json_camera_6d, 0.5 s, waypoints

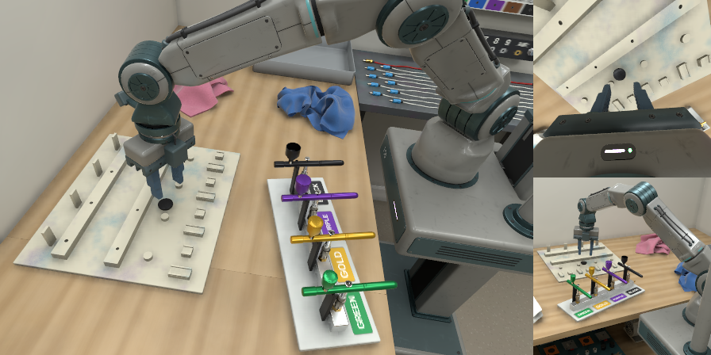R -184 12 633, -10 70 70, 57 -54 62, 41. Base. Camera 1341, 9 -71 -70
{"arm": {"position": [-0.184, 0.012, 0.633], "rotation": [-0.816, -0.462, 0.348, 0.570, -0.538, 0.621], "gripper": 0.041}, "base": [0.000, 0.000, 0.000]}

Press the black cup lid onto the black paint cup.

{"arm": {"position": [-0.196, 0.021, 0.645], "rotation": [-0.795, -0.480, 0.370, 0.598, -0.522, 0.608], "gripper": 0.041}, "base": [0.000, 0.000, 0.000]}
